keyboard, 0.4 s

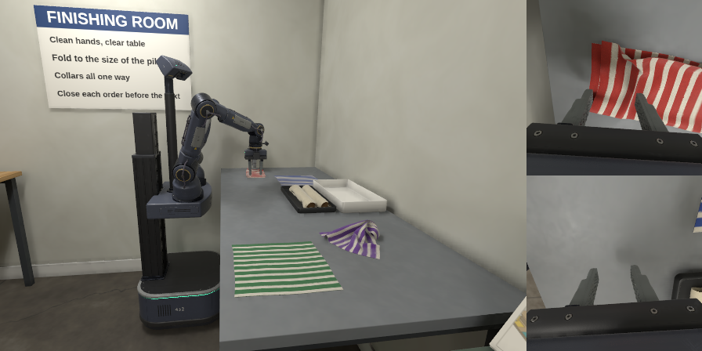R -36 314 1441, 0 100 0, 99 0 15, 45. L -57 357 1889, 0 100 2, 15 2 -99, 59. Base. Camera 401, 0 22 97, 100 -1 0

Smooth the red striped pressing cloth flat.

L> d3 r40 s11
